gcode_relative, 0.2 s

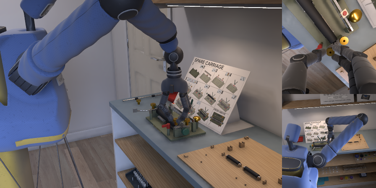R 631 -262 102, 1 1 -100, 87 -50 0, 15, tips 0 -19 176, 15 19 178, -15 19 178. Base. Camera 323 -1454 597, 13 94 -30, 99 -15 -5

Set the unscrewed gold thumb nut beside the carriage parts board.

G91 G1 X-0.9 Y-4.0 Z9.5 A0.0 B0.1 C-1.7 S0.6
